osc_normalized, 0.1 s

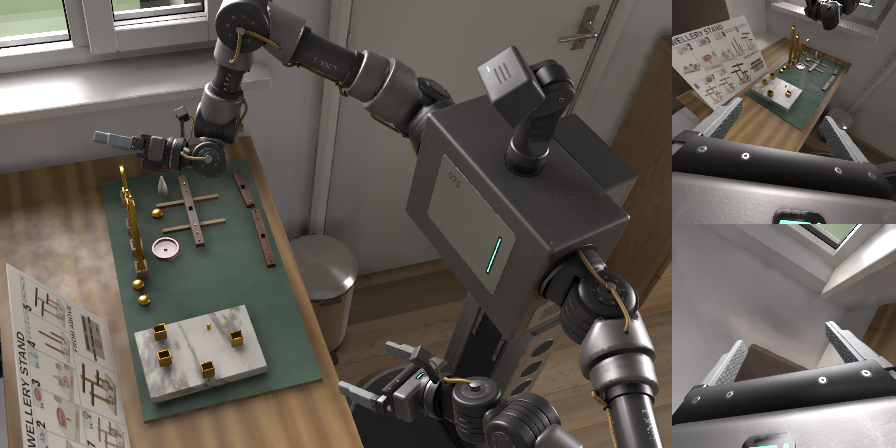R 615 -547 344, 81 -58 8, -34 -57 -75, 110. L 416 141 357, 33 -83 -46, -94 -30 -13, 110. Base. Camera 885 645 1503, -38 -53 -76, -87 49 9

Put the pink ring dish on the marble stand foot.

[-0.003, 0.005, -0.005, -0.008, 0.061, 0.028, -0.44, 0.000, 0.000, 0.000, 0.000, 0.000, 0.000, -1.00, 0.000, 0.000, 0.000]
